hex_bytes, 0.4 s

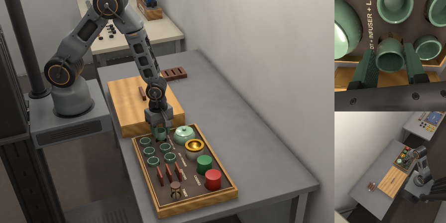R -86 850 1170, 0 100 0, -86 0 -52, 41. Base. Camera 1725, -4 55 84, 100 7 0

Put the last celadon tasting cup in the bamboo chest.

7F27FF87E8008008009AA800800800
